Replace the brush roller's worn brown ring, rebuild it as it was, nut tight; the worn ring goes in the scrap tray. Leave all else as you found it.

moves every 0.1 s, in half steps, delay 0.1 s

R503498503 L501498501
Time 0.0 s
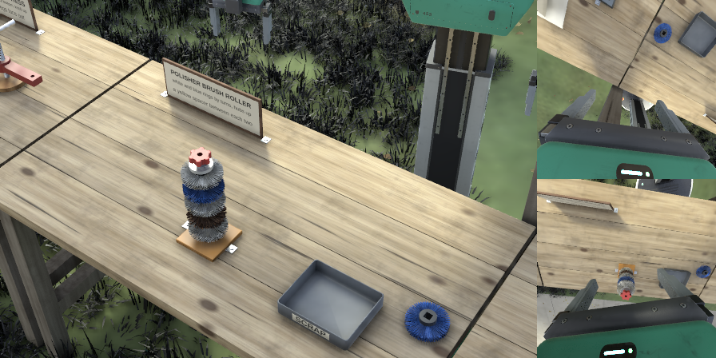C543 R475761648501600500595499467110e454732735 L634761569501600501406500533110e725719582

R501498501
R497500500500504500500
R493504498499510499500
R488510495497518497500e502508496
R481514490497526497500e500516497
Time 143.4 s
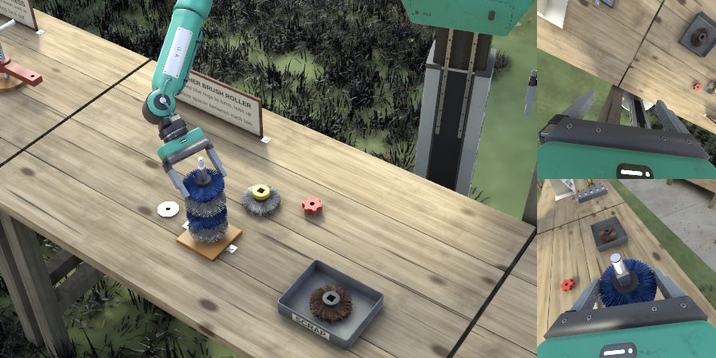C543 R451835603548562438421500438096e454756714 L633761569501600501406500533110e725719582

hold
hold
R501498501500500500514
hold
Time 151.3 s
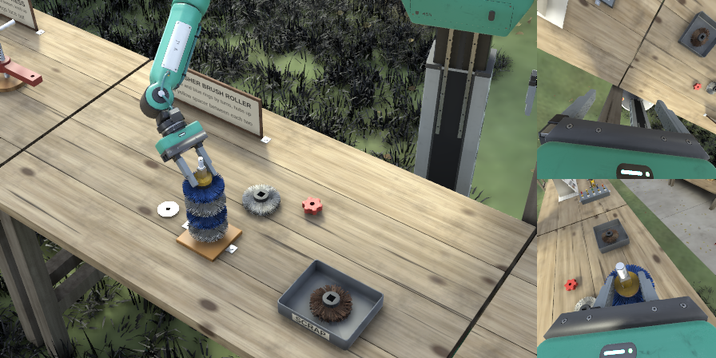C543 R451829603549562439422500437042e453754715 L634761569501600501406500533110e725719582

hold
hold
hold
R495494510
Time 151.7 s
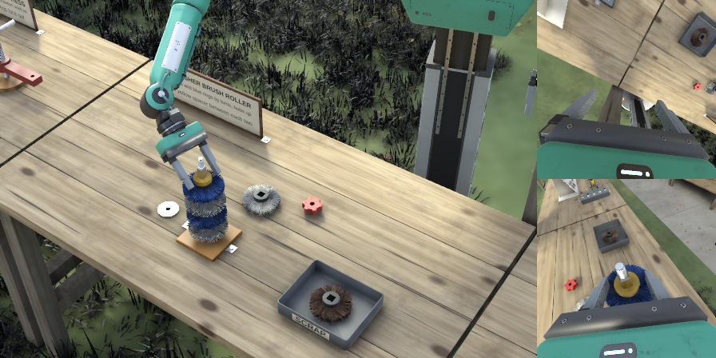C543 R451830603549562439422500437066e453754715 L634761569501600501406500533110e725719582

R486488523
R471486545500500500540
R461484567500500500540
R466496582500500500523
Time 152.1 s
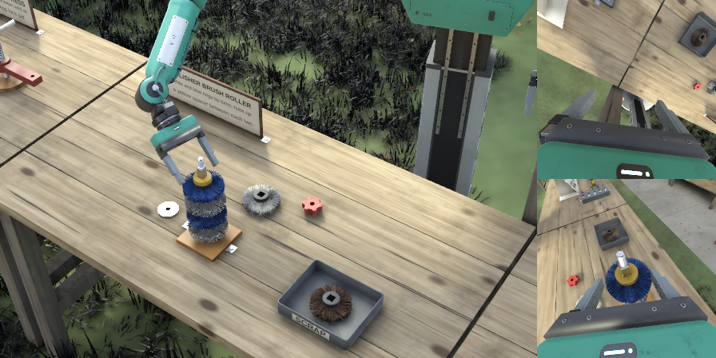C543 R446828609549562439422500437097e453751718 L634761569501600501406500533110e725719582

R488516589
R515540586499500499500
R536552573
R557558554
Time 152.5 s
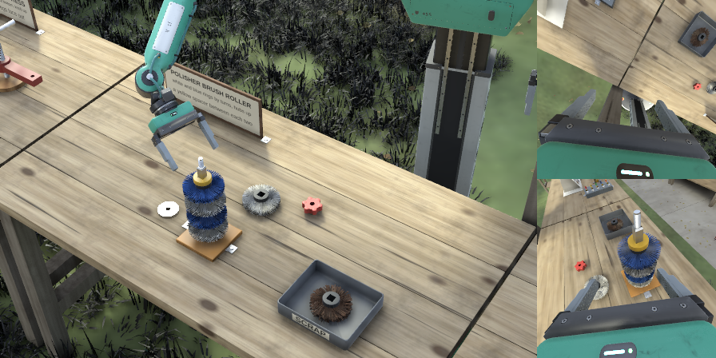C543 R445833627549561438422500437110e453745727 L634761569501600501406500533110e725719582

R573562536
R585564526
R588564520500502500500
R587564522
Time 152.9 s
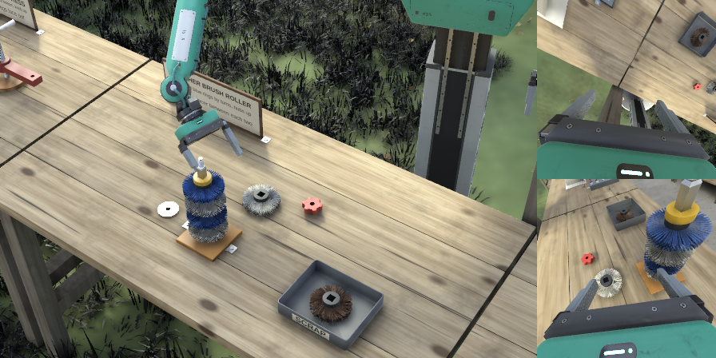C543 R460847634549561438422500438110e454746730 L634761569501600501406500533110e725719582

R587564522
R576556518e509532498
R556540514
R532522509
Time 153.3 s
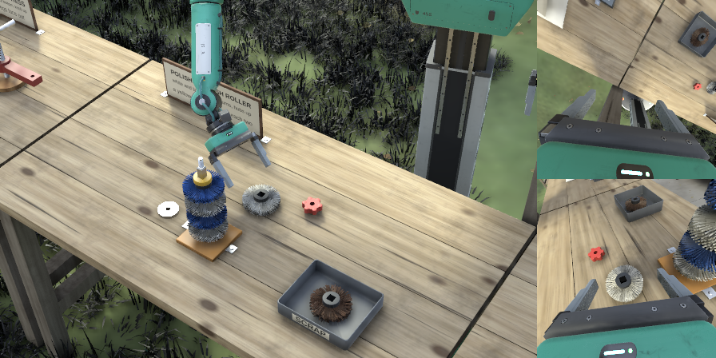C543 R477859638549561438421500438110e456753731 L634761569501600501406500533110e725719582

R515508505
hold
R501498501
hold
R506508497
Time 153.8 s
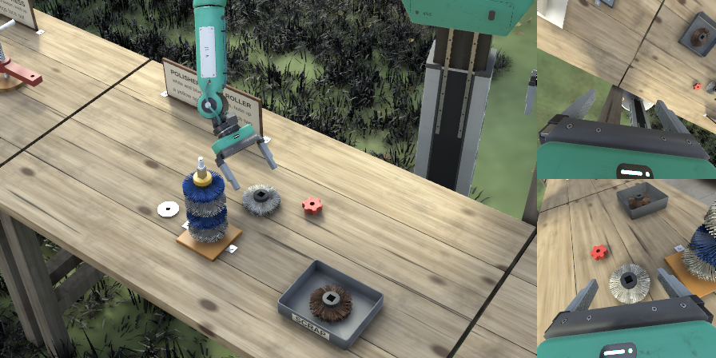C543 R480861639549562438421500438110e457755731 L634761569501600501406500533110e725719582

R510522491
R515542484
R517556480
R515558481
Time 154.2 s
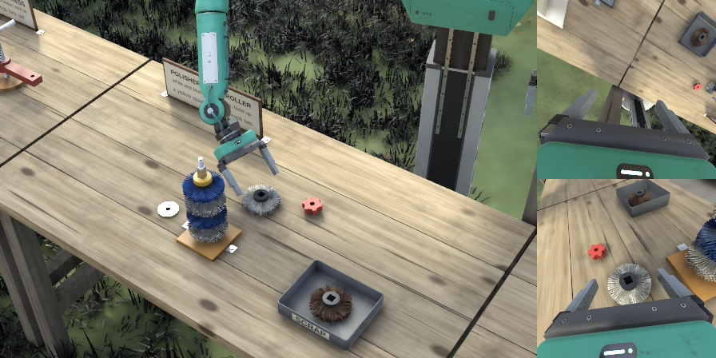C543 R481866637549561438422500438110e458760729 L634761569501600501406500533110e725719582

R512546486
R507528493
R503510500
hold
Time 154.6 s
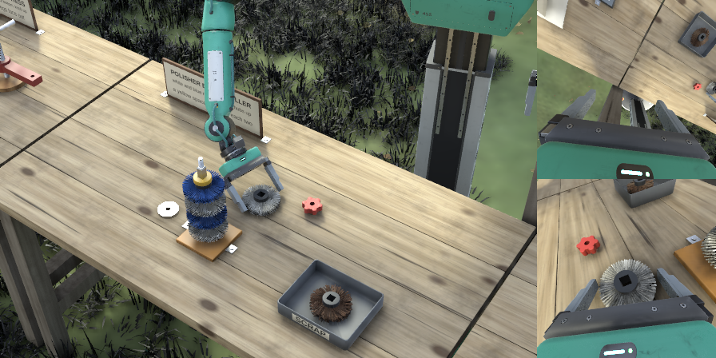C543 R484877633549561438422500438110e461770726 L634761569501600501406500533110e725719582

hold
R501498501
R501498501500500500460
R501498501500500500460
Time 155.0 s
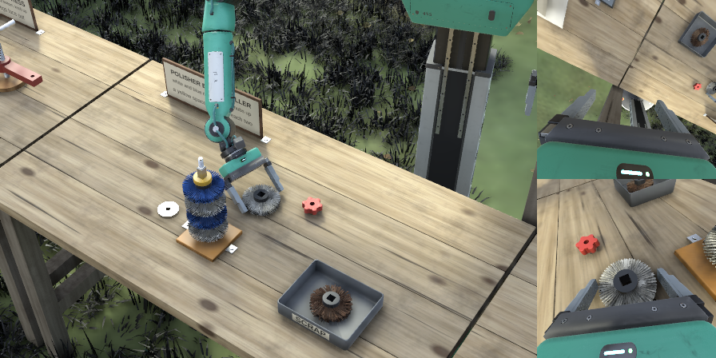C543 R484877634549562438422500438110e462770725 L634761569501600501406500533110e725719582

R501498501500500500460
R501498501500500500490
R501488501500500500490
R501470501500500500490
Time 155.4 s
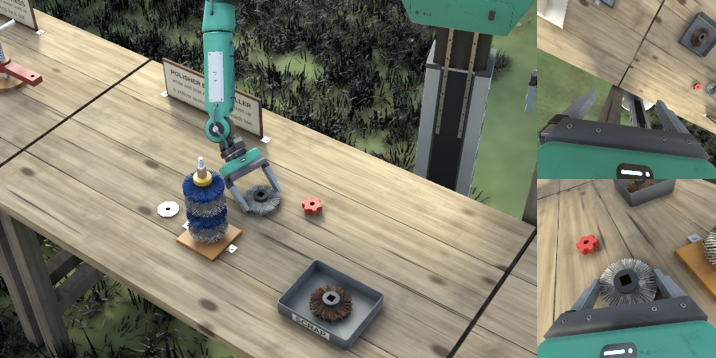C543 R484877634549561438422500438096e462770725 L634761569501600501406500533110e725719582

R500442500
R497412497
R489394491
R481390482500500500500
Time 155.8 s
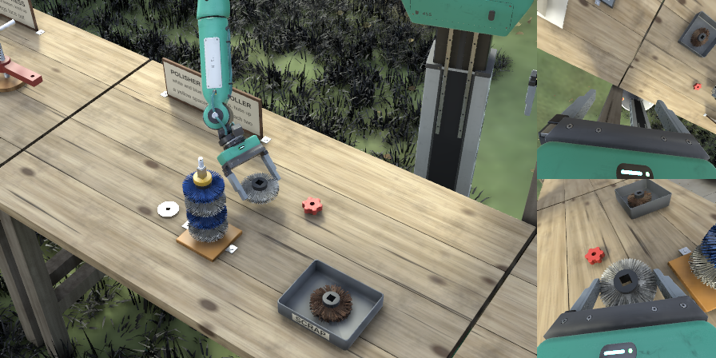C543 R483863633549562438421500438096e458761728 L634761569501600501406500533110e725719582

R476392476
R474394475
R476394476
R474394477
